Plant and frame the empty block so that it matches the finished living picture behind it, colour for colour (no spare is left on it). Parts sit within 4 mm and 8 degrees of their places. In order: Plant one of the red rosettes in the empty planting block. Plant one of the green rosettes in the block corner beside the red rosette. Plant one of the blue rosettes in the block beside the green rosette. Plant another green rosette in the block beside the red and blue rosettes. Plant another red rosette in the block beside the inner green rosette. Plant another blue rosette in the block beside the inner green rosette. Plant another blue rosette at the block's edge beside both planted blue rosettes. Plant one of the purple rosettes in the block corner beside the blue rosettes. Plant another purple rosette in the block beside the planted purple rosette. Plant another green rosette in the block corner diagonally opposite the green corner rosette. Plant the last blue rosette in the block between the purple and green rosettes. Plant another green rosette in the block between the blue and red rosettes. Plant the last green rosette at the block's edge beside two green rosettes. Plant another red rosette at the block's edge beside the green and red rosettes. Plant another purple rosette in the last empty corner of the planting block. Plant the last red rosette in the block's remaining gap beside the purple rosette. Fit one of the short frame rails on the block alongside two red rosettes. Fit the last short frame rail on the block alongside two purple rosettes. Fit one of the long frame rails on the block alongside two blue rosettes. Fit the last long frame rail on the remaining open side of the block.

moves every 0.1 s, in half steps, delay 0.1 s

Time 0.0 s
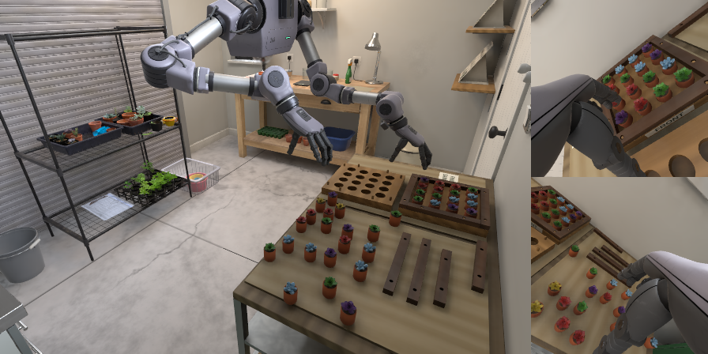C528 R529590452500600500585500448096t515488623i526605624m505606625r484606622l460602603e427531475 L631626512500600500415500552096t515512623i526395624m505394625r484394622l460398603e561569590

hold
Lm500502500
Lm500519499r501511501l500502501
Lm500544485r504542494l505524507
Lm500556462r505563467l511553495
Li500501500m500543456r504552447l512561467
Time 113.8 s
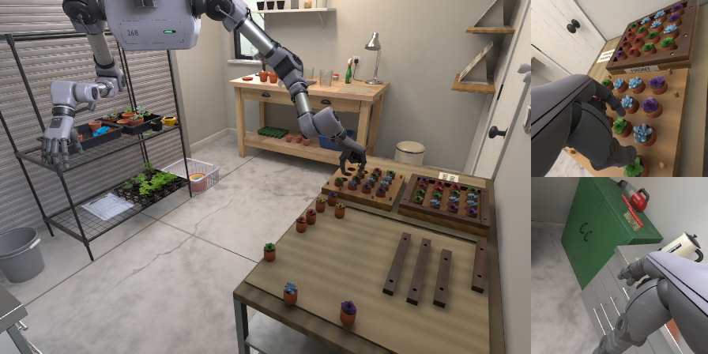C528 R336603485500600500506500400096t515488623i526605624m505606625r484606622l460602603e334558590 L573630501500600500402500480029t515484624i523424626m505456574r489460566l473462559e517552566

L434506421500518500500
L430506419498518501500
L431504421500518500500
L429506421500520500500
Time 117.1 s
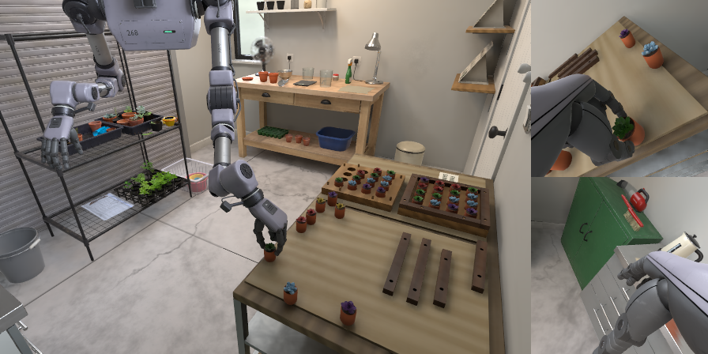C528 R336603485500600500506500400096t515488623i526605624m505606625r484606622l460602603e334558590 L501645418500600500411500545018t515477624i522432626m505456574r489460566l473462559e464563502

Lt501488498i499511497
L500496500m500500497r500500497l500500497
L500474500t502488498m500500497r500500497
L501448502i499511497m500500497l500500498
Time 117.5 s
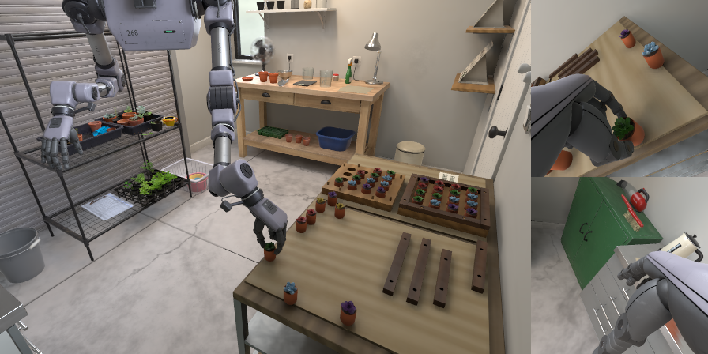C528 R336603485500600500506500400096t515488623i526605624m505606625r484606622l460602603e334558590 L501643418500600500411500545016t514475624i522433625m505456571r489460562l473462556e463564504

L507426510500498500500m500500497r500500497l500500498
L515416521502496499500
L534440550502490499500m500500497r500499497l500499498
L553476574500484500500
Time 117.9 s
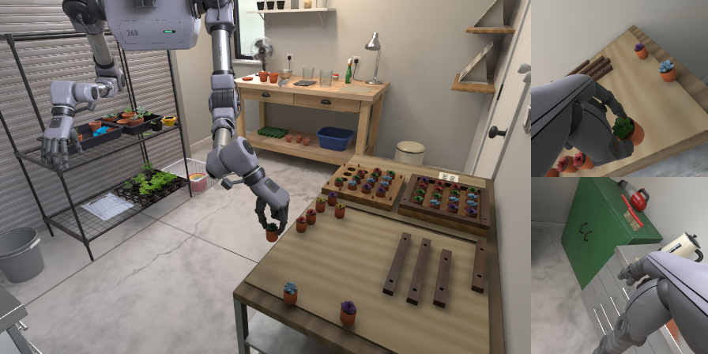C528 R336603485500600500506500400096t515488623i526605624m505606625r484606622l460602603e334558590 L505627424500600500409500542016t514475624i522433625m505456567r489460559l473462554e465569514

L562496588500480500500m500500497r500499498l500499498
L564500587500480500500
L564502587502480499500m500500497r500499498l500499498
L562502588502480499500
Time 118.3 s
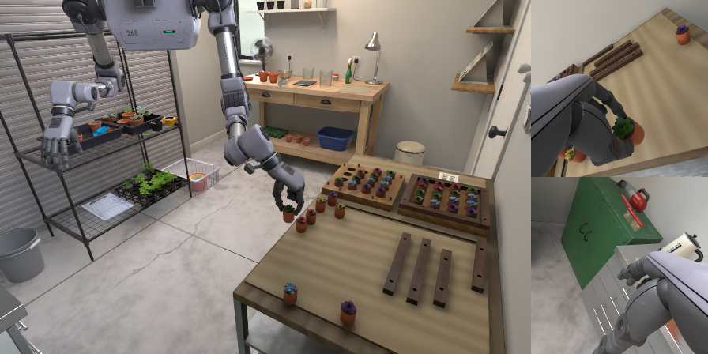C528 R336603485500600500506500400096t515488623i526605624m505606625r484606622l460602603e334558590 L519627443500600500404500528016t514475624i522433625m505456564r488458557l473461552e474573530

L562502588500482500500
L562504588500482500500
L562502588502480499500
L564502587502480499500
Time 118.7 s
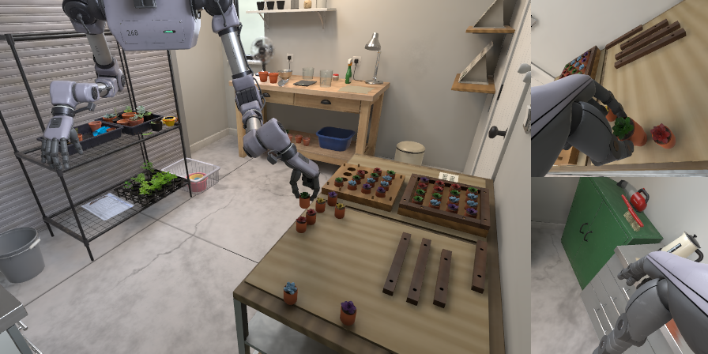C528 R336603485500600500506500400096t515488623i526605624m505606625r484606622l460602603e334558590 L532627463500600500401500513016t514475624i522433625m505456563r488458556l472460551e486571546

L564502587500480500500
L562502588500482500500
L562502588502482499500
L562502588502480499500
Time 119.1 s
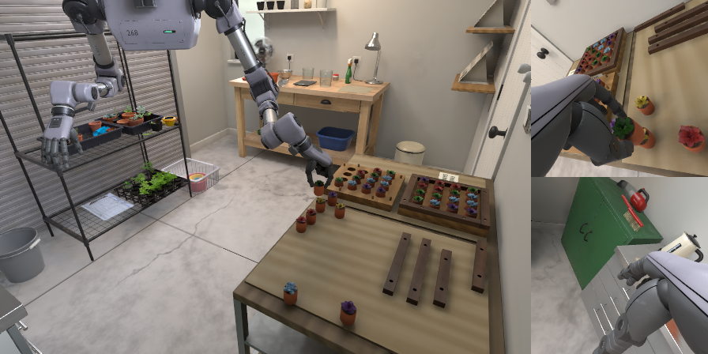C528 R336603485500600500506500400096t515488623i526605624m505606625r484606622l460602603e334558590 L546628482500600500400500499016t514475624i522433625m505456563r488458556l472460551e500564561

L561502586500480500500
L562502588500480500500
L562502588500482500500
L564502587500482500500
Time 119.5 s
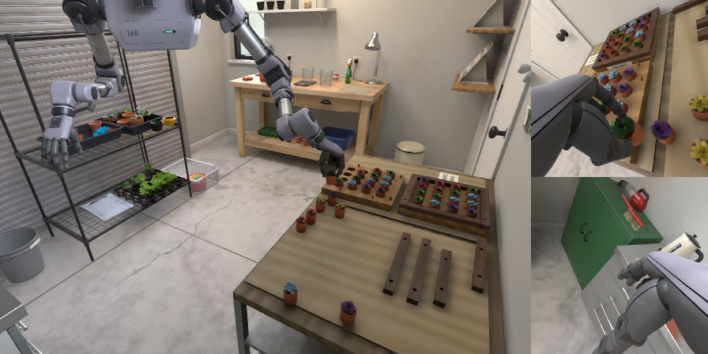C528 R336603485500600500506500400096t515488623i526605624m505606625r484606622l460602603e334558590 L560628501501600500401500484016t514475624i522433625m505456563r488458556l472460551e514552573

L564502587500480500500
L559500582502482499500
L547500566502486499500
L532500546500490500500
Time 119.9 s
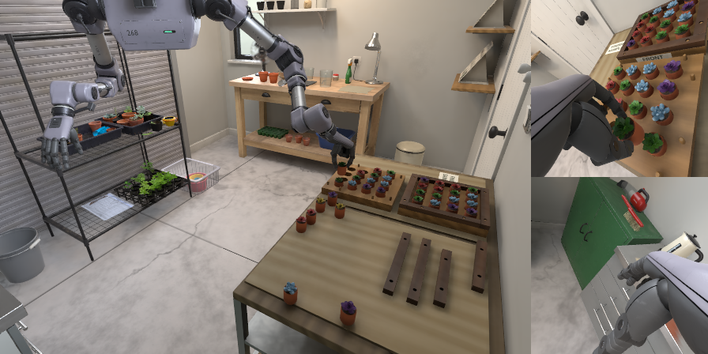C528 R336603485500600500506500400096t515488623i526605624m505606625r484606622l460602603e334558590 L572629519501600500404501471016t514475624i522433625m505456563r488458556l472460551e525538579

L517500525
Lt503489497m500499500r500499500l500499500
hold
hold
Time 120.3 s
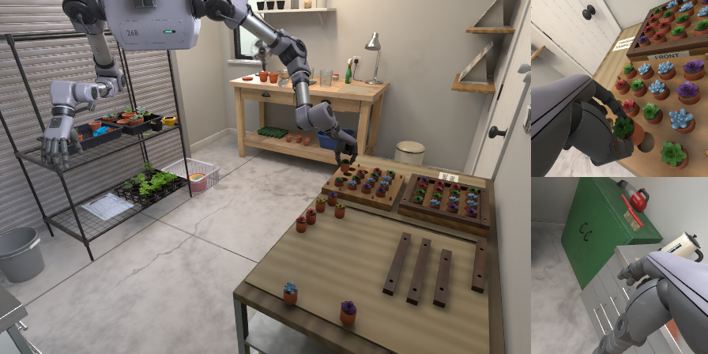C528 R336603485500600500506500400096t515488623i526605624m505606625r484606622l460602603e334558590 L575629522501600500405501469016t515475624i522433625m505455563r488457556l472460551e526535579

L500520500
L498542501
L494552501
L498546501
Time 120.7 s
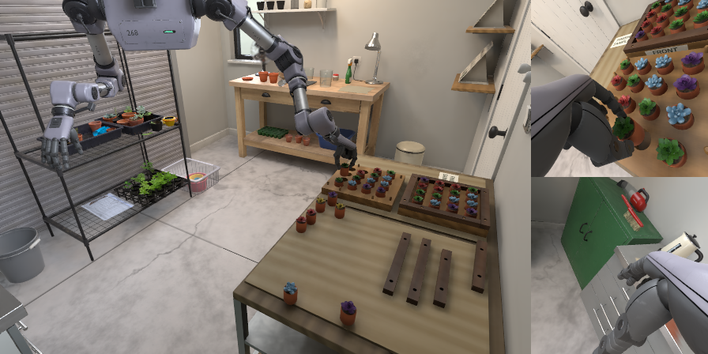C528 R336603485500600500506500400096t515488623i526605624m505606625r484606622l460602603e334558590 L574636522500600500405500469016t515475624i522433625m505455563r488457556l472460551e520544578

L500540500
L500534500
L500520500
L500506500500498500500
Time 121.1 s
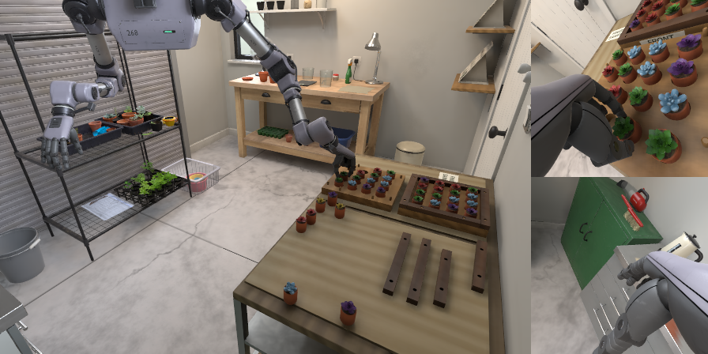C528 R336603485500600500506500400096t515488623i526605624m505606625r484606622l460602603e334558590 L574643522501600500405500469016t515475624i522433625m505455563r488457556l472460551e515551575

hold
L500500500500500500500
Lt502492499i499508498
Lt501497500i500503500
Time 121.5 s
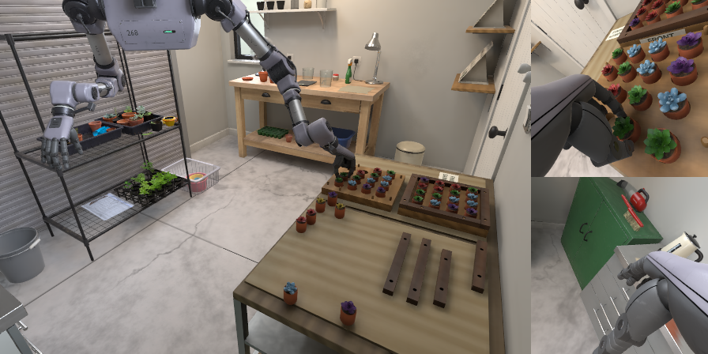C528 R336603485500600500506500400096t515488623i526605624m505606625r484606622l460602603e334558590 L574643522500600500405500469016t515475624i522433625m505455563r488457556l472460551e515551574

L500502500t500501500i500499500
hold
Lt500501500i500499500
Lt500501500i500499500
L500500500t500503500i500497500
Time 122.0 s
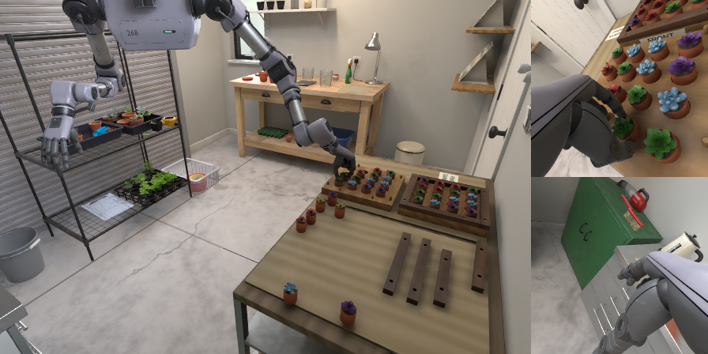C528 R336603485500600500506500400096t515488623i526605624m505606625r484606622l460602603e334558590 L574643522500600500405500469020t515478624i522431626m505455563r488457556l472460551e514551574

L500496500t500505500i500495500m500501503r500501503l500501502
L500476500m500501506r500502506l500501504
L499452498t501500500i500499500r500503507l500501504
L486438476t500502500i500497500m500500506r500502506l500501505
L468442449m500500506r500501504l500501504
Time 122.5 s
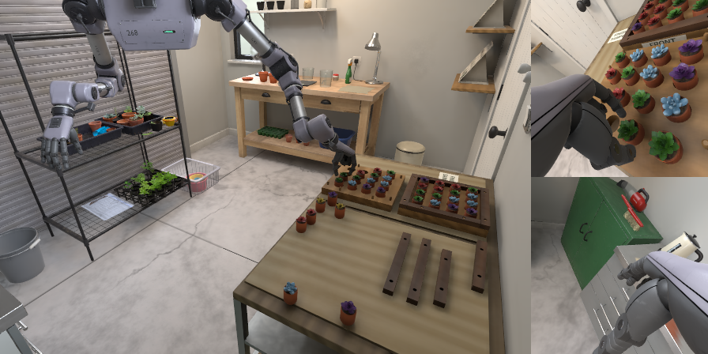C528 R336603485500600500506500400096t515488623i526605624m505606625r484606622l460602603e334558590 L574636522501600500405501469025t515481624i523426626m505456568r489460562l473461555e520544577

L452466428r500500503l500501503
L444492416m500500503l500501502
L436508409
L437510406
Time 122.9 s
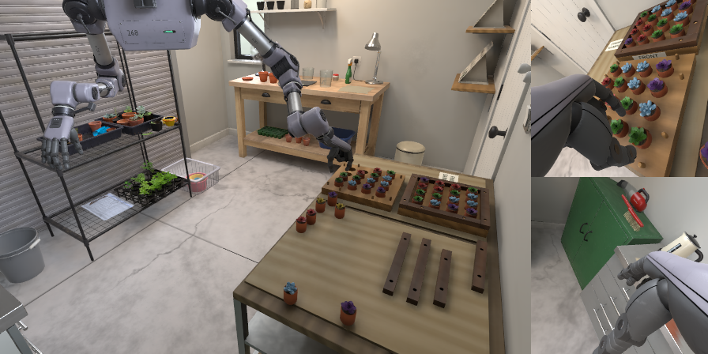C528 R336603485500600500506500400096t515488623i526605624m505606625r484606622l460602603e334558590 L563630505501600500405500469028t515483624i523424626m505456574r489460566l473462559e512555569

L438508408
L438508408
L438510408
L438510408
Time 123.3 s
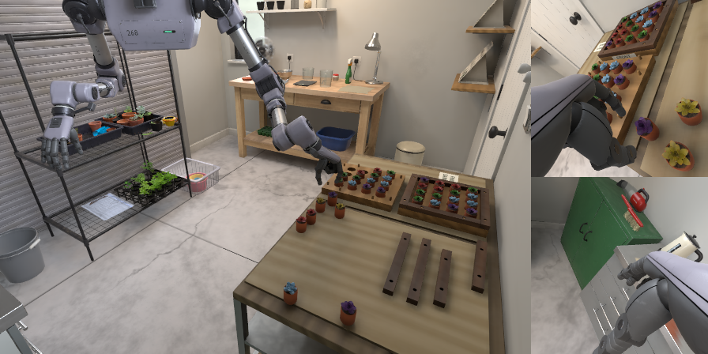C528 R336603485500600500506500400096t515488623i526605624m505606625r484606622l460602603e334558590 L549632485500600500405500469028t515483624i523424626m505456574r489460566l473462559e497567551

L438508408
L440508412500500500500
L442508411
L444506414
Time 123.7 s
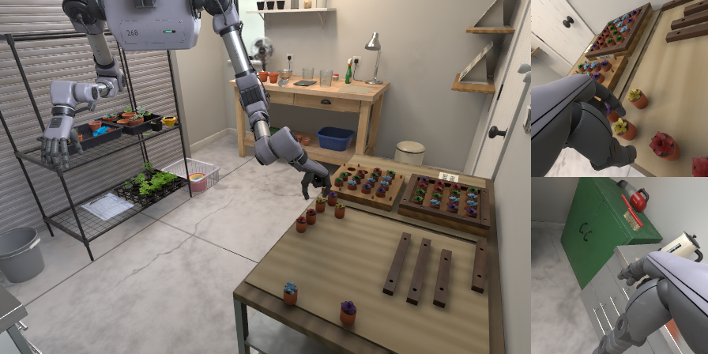C528 R336603485500600500506500400096t515488623i526605624m505606625r484606622l460602603e334558590 L536634465500600500405500469028t515483624i523424626m505456574r489460566l473462559e483571531

L450506427
L466504450
L483502475
hold
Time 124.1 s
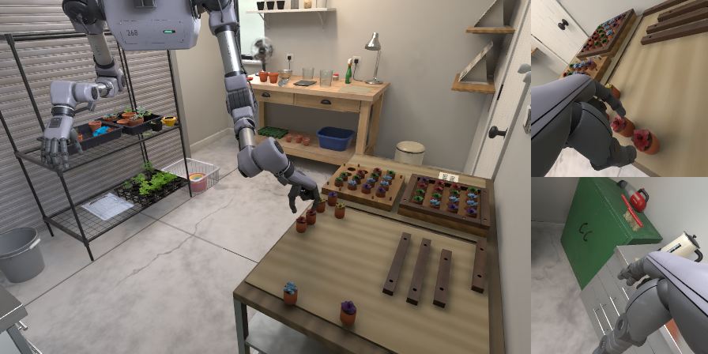C528 R336603485500600500506500400096t515488623i526605624m505606625r484606622l460602603e334558590 L526635451500600500405500469028t515483624i523424626m505456574r489460566l473462559e476569518

hold
hold
L500520500
L497542499t500498500i500502500
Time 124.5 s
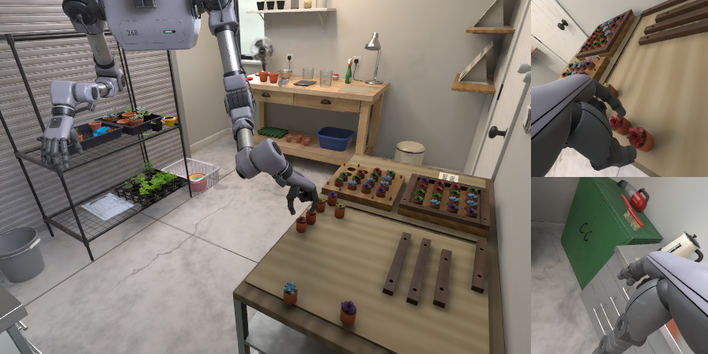C528 R336603485500600500506500400096t515488623i526605624m505606625r484606622l460602603e334558590 L526636450500600500405500469028t515483624i523424626m505456574r489460566l473462559e476569518

L497546499t500495500i499506500
L498540501t500491500i499509500
L500524500498498501500t500490500i499506500
L500508500t500497500i499506500
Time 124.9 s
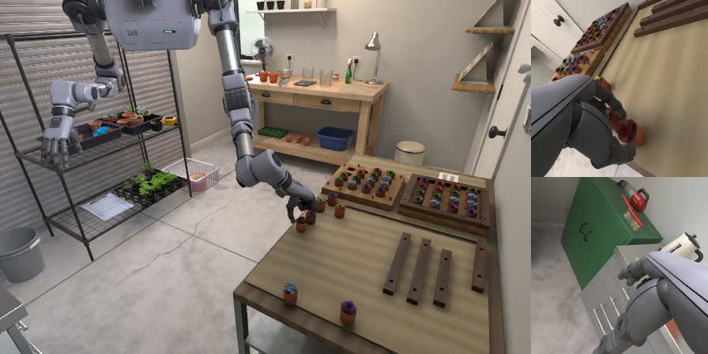C528 R336603485500600500506500400096t515488623i526605624m505606625r484606622l460602603e334558590 L525645451500600500405500469019t515477624i522430626m505456574r489460566l473462559e475568514

L500500500500500500500t501501500i500503499
Lt501497499i499508498m500500499r500500499l500500499
Lt501491498i499510497m500500497r500500497l500500497
Lt501488497i499510497
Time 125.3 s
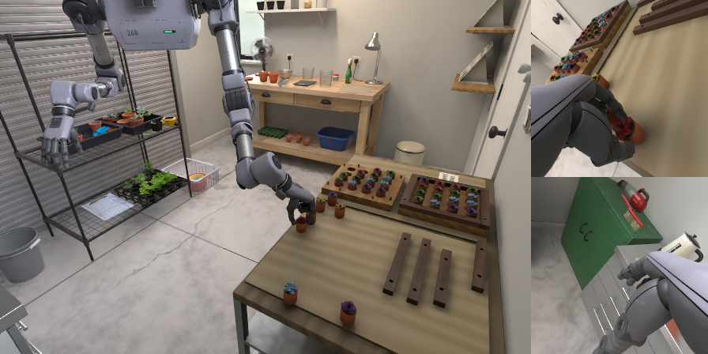C528 R336603485500600500506500400096t515488623i526605624m505606625r484606622l460602603e334558590 L525645450500600500405500468018t515477624i522433625m505456573r489460565l473462559e475568514

L500496500t501488497i499511497m500500497r500500497
L502476499m500500497r500500497l500500498
L503450501t502489498m500500497l500500498
L506426508m500500497r500500497l500500498
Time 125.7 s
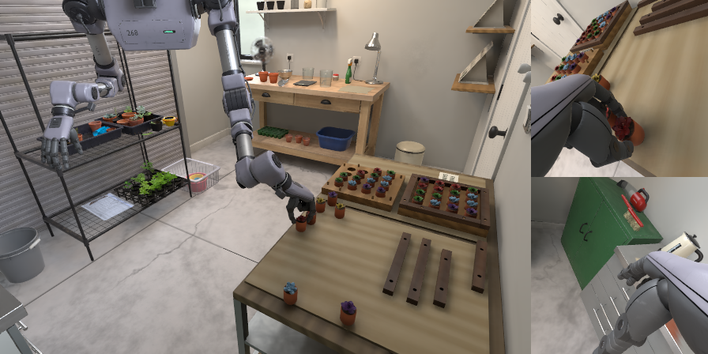C528 R336603485500600500506500400096t515488623i526605624m505606625r484606622l460602603e334558590 L525641450500600500405500468016t514476624i522433625m505456569r489460561l473462556e475569517

L514416520m500500497r500499497l500499498
L532440546
L550470573t503489498m500500497r500499498l500499498
L557494588
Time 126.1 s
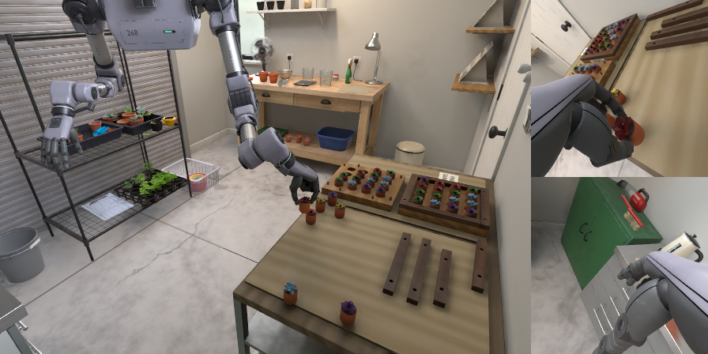C528 R336603485500600500506500400096t515488623i526605624m505606625r484606622l460602603e334558590 L531627458500600500405500468016t514476624i522433625m505456566r488459558l473461553e483571530

L559500587m500500497r500499498l500499498
L559504587
L560504588
L560504588
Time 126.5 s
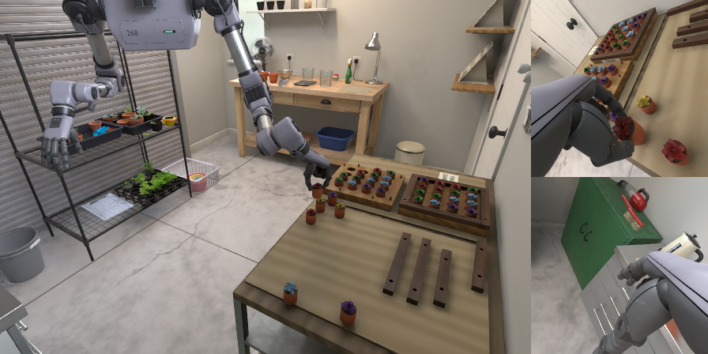C528 R336603485500600500506500400096t515488623i526605624m505606625r484606622l460602603e334558590 L543627477500600500405500468016t515476624i522433625m505456563r488458556l472460551e496568550

L558502585
L558502585
L558504585
L559504587
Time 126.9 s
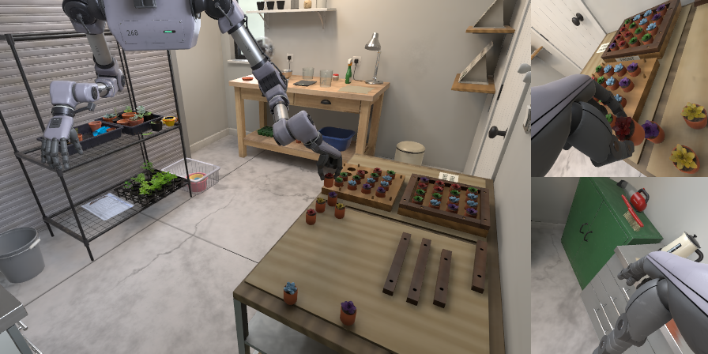C528 R336603485500600500506500400096t515488623i526605624m505606625r484606622l460602603e334558590 L556628496500600500405500468016t515476624i522433625m505456563r488458556l472460551e511556567

L556502586
L558502585
L559502587
L558502585
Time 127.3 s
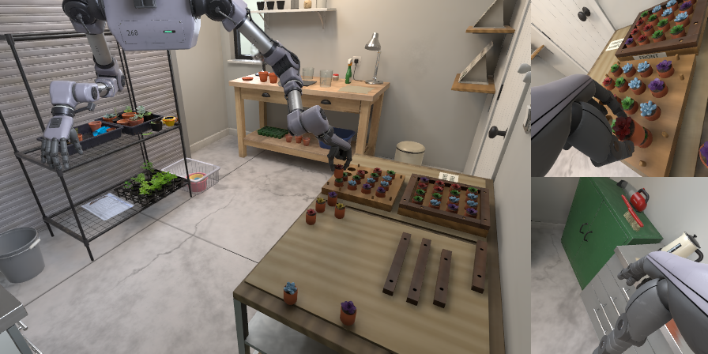C528 R336603485500600500506500400096t515488623i526605624m505606625r484606622l460602603e334558590 L569629515500600500405500468016t515476624i522433625m505456563r488458556l472460551e524539578

L556502584
L544502565
L531502545
L516500523
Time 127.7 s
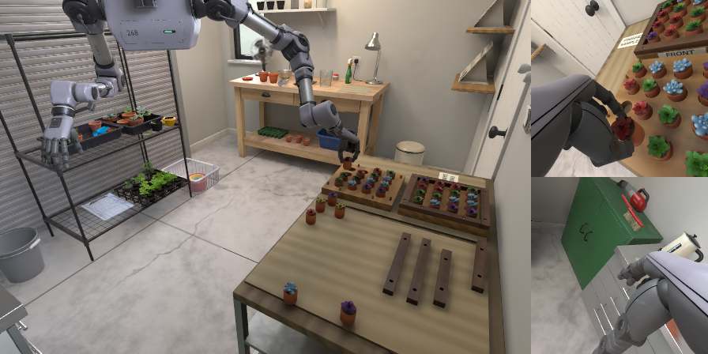C528 R336603485500600500506500400096t515488623i526605624m505606625r484606622l460602603e334558590 L580629531500600500405500468016t515476624i522433625m505456563r488458556l472460551e530528581

hold
hold
hold
L498520501
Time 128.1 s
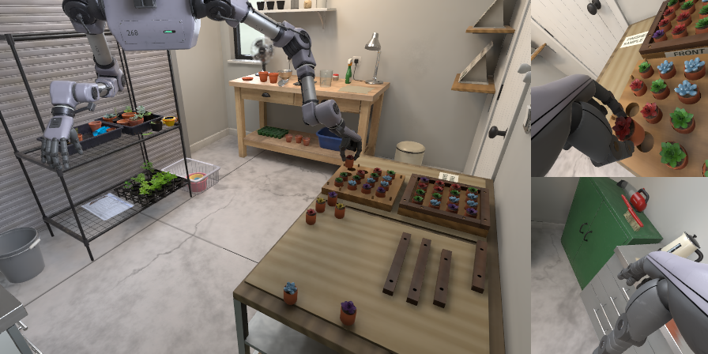C528 R336603485500600500506500400096t515488623i526605624m505606625r484606622l460602603e334558590 L581629533500600500405500468016t515476624i522433625m505456563r488458556l472460551e530527581

L497540504
L495548503
L500546500
L500540500
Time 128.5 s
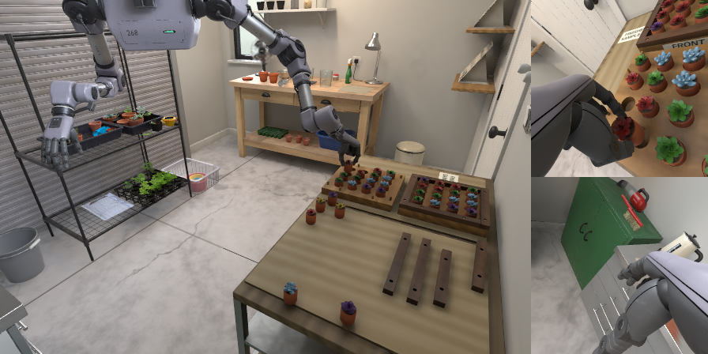C528 R336603485500600500506500400096t515488623i526605624m505606625r484606622l460602603e334558590 L581637533500600500405500468016t515476624i522433625m505456563r488458556l472460551e522540580

L497532499500502500500
L500518500
hold
hold
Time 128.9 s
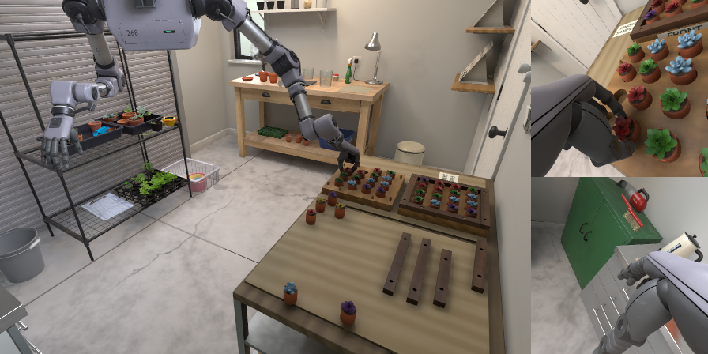C528 R336603485500600500506500400096t515488623i526605624m505606625r484606622l460602603e334558590 L581643533499600500405500469016t515476624i522433625m505456563r488458556l472460551e519545579

hold
Lt501491498i499508498m500499500r500499500
L500502500t500497500i500503500r500499500
Lt500501500i500499500m500501500r500501500
Lm500501500r500501500
Lt500501500i500499500
Li500499500
L500498500t500503500i500497500
L500474500t501505500i501494500m500500503r500501503l500501502
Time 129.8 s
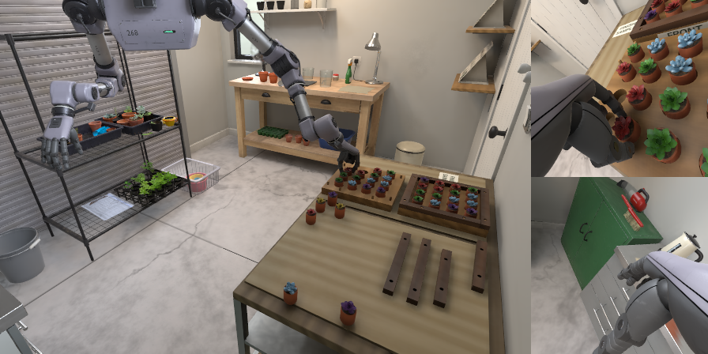C528 R336603485500600500506500400096t515488623i526605624m505606625r484606622l460602603e334558590 L581643533500600500405500469019t514478624i522431626m505456563r488458556l472460551e518545579

L498448496t501501500i500499500m500500506r500501505l500501504
L488438472t500503500i500497500m500501507r500500507l500501505
L470446444t500503500i500497500m500500506r500501506l500501505
L457472419t500503500m500500505r500501505l500501504
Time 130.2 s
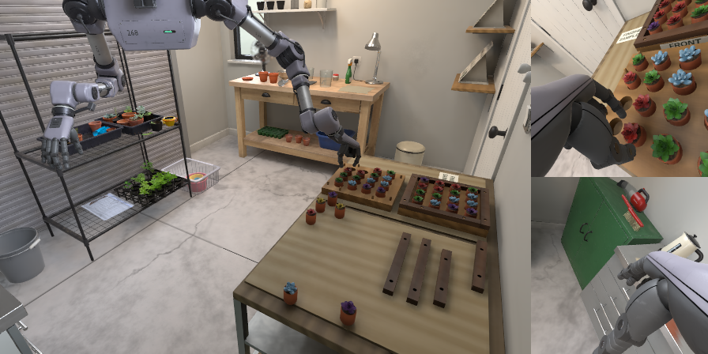C528 R336603485500600500506500400096t515488623i526605624m505606625r484606622l460602603e334558590 L579633529500600500405500469024t515481624i523427626m505457569r489459562l473462555e526535580

L451498406i500497500m500499504l500501503
L448512401
L449514403r500500501
L449512403
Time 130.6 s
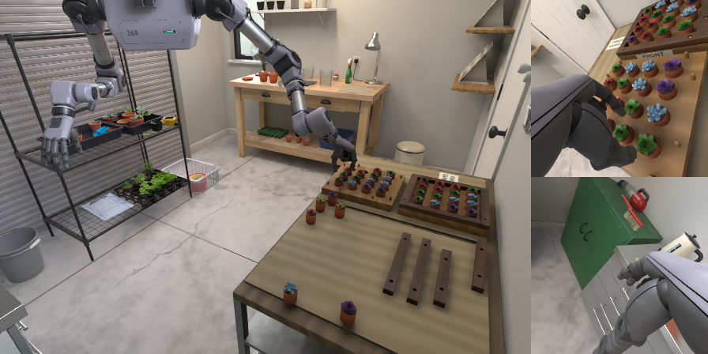C528 R336603485500600500506500400096t515488623i526605624m505606625r484606622l460602603e334558590 L568632509499600500405500469028t515483624i523423626m505456574r489460565l473463559e515552570

L450514404
L458512420
L469508444
L485504470
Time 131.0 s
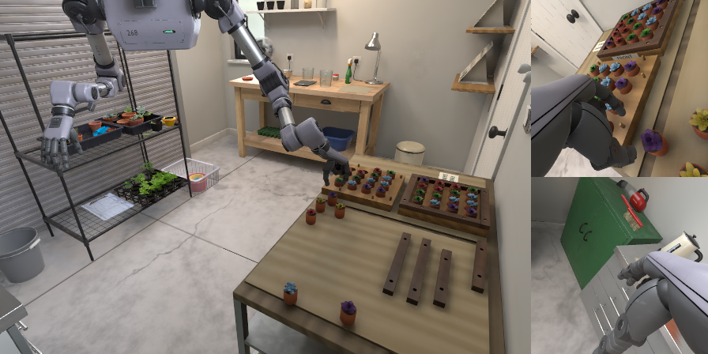C528 R336603485500600500506500400096t515488623i526605624m505606625r484606622l460602603e334558590 L558635490499600500405500469029t515484624i523423626m505456574r489460566l473463559e504564554

L495500489
hold
hold
L501522502
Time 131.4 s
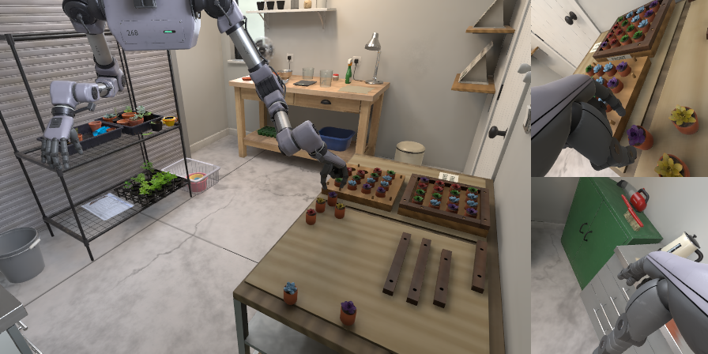C528 R336603485500600500506500400096t515488623i526605624m505606625r484606622l460602603e334558590 L557635487500600500405500469029t515484624i523423626m505456574r489460566l473463559e503564553

L504542503t500498500i500502500
L501550502499500498500t500495500i499505500
L500542500t500491500i499509500
L500526500t500490500i499510500
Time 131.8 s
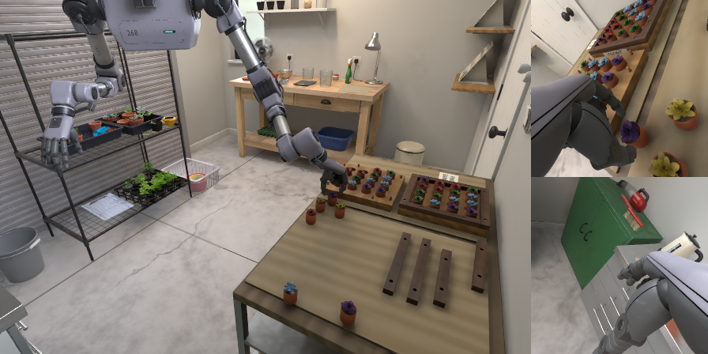C528 R336603485500600500506500400096t515488623i526605624m505606625r484606622l460602603e334558590 L557643488500600500405500469024t515481624i523426626m505456574r489460566l473463559e499567549

Lt501496499i500504499
Lt501493499i499507498m500500497r500500497l500499498
Lt501490498i499510497l500500497
Lt501490498m500500497r500500497
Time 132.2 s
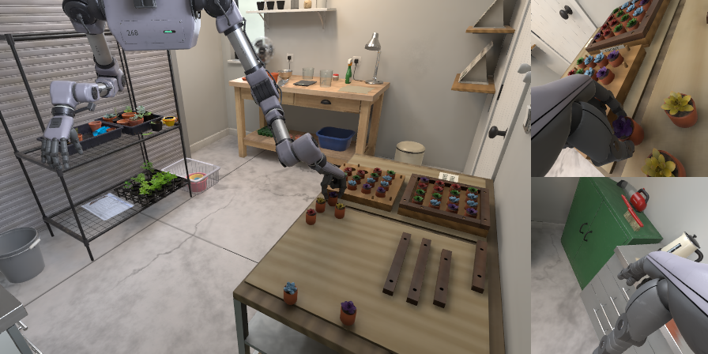C528 R336603485500600500506500400096t515488623i526605624m505606625r484606622l460602603e334558590 L557645488500600500405500469017t515476624i522432625m505456572r489460565l473462558e498567548

Lt501489498i499511498m500500497r500500497l500500498
L500496500m500500497r500500497l500500498
L500476500i499511497m500500497l500500498
L501450502m500500497r500500497l500500498
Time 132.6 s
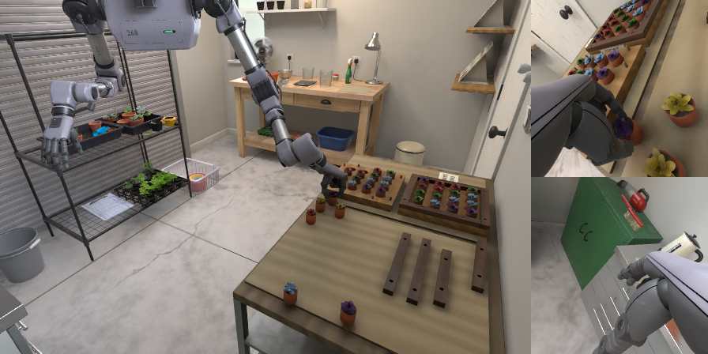C528 R336603485500600500506500400096t515488623i526605624m505606625r484606622l460602603e334558590 L557644488500600500405500469016t514475624i522432626m505456569r489460561l473462555e499566550

L507424510
L513416521m500500497r500499497l500499498
L527438549
L540472576
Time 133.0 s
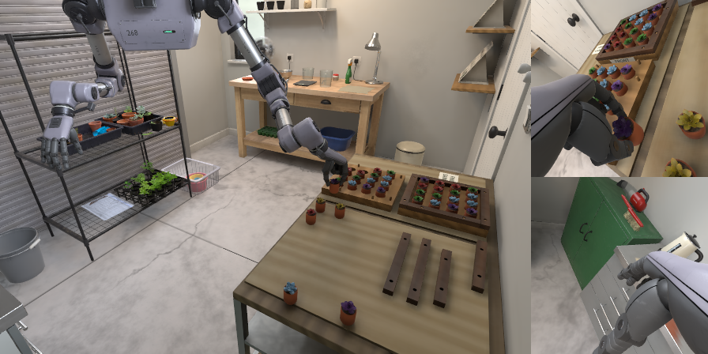C528 R336603485500600500506500400096t515488623i526605624m505606625r484606622l460602603e334558590 L559629491501600499405501469016t514475624i522433625m505456565r488460558l473462553e510558561

L548494590t503489497m500499498r500499499l500499499
L550502591
L549504589
L551506593r500498499l500499499
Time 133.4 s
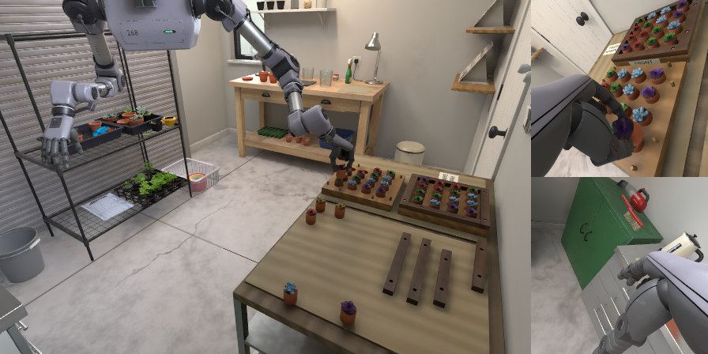C528 R336603485500600500506500400096t515488623i526605624m505606625r484606622l460602603e334558590 L569627510501600500405500469016t514475624i522433625m505455563r488458556l472461552e523542575

L550506591
L549504589
L549504589501498502500
L545504585
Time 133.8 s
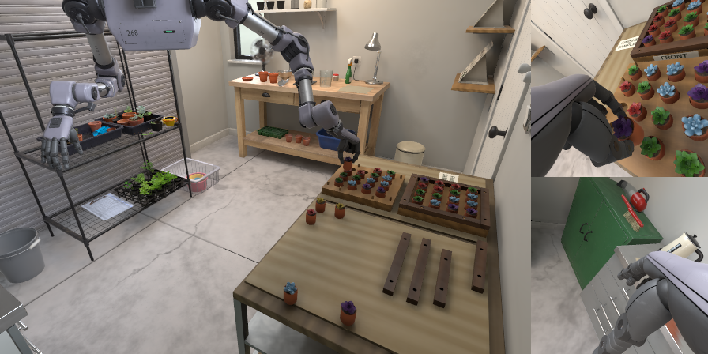C528 R336603485500600500506500400096t515488623i526605624m505606625r484606622l460602603e334558590 L581629531500600500405500469016t515475624i522433625m505455563r488457556l472460551e531526581

L536502567
L526502547
L515502526
hold
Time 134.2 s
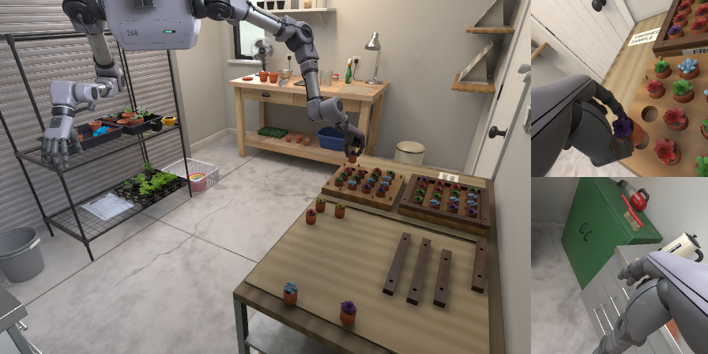C528 R336603485500600500506500400096t515488623i526605624m505606625r484606622l460602603e334558590 L588629544500600500405500468016t515475624i522433625m505455563r488457556l472460551e533521583

hold
hold
L500518500
L500538500
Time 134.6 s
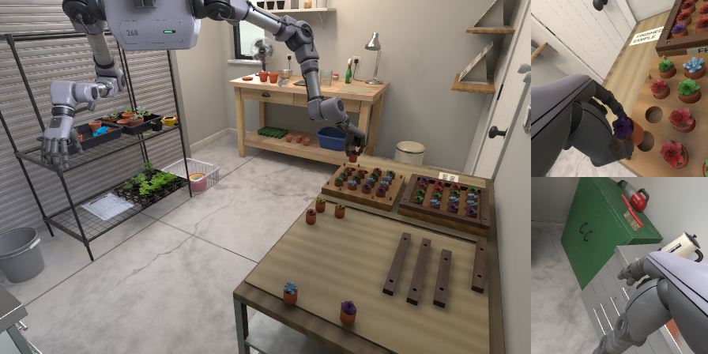C528 R336603485500600500506500400096t515488623i526605624m505606625r484606622l460602603e334558590 L588630544500600500405500468016t515475624i522433625m505455563r488457556l472460551e531523583

L497548499
L500546500
L500540500
L498532501
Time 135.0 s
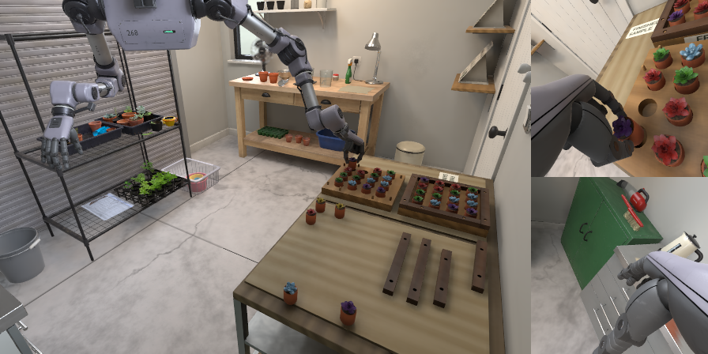C528 R336603485500600500506500400096t515488623i526605624m505606625r484606622l460602603e334558590 L588640544499600500405499468016t515475624i522433625m505455563r488457556l472460551e523538582

L500518500
L500506500
hold
hold
